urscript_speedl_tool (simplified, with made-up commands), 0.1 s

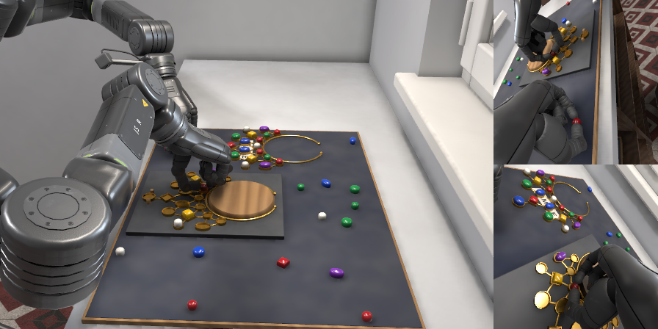R -67 473 766, 0 100 0, 90 0 43, 3, tips 18 34 106, 18 58 108, 7 45 63, -10 42 56, -22 42 51. L -150 485 937, 0 100 0, -46 0 89, 1, tips 18 -35 106, 19 -59 108, 7 -43 74, -10 -40 66, -21 -39 59. Base. Camera 491, 0 48 88, 100 -1 0

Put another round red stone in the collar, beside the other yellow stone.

right: speedl(in_tool([-0.001, -0.002, -0.009, 0.00, 0.00, 0.00]), a=5)
right: rq_move(236)
right: set_thumb([0.000, 0.000, 0.000])
right: set_index([0.000, 0.000, 0.000])
right: set_middle([0.000, 0.000, 0.000])
right: set_ring([0.000, 0.000, 0.000])
right: set_little([0.000, 0.000, 0.000])
left: speedl(in_tool([0.007, 0.002, -0.002, 0.00, 0.00, 0.00]), a=5)
left: rq_move(254)
left: set_thumb([0.000, -0.015, -0.010])
left: set_index([0.000, 0.012, -0.009])
left: set_middle([0.000, 0.000, -0.031])
left: set_ring([0.000, 0.000, -0.024])
left: set_little([-0.004, -0.001, -0.016])
set_base([0.000, 0.000, 0.00])
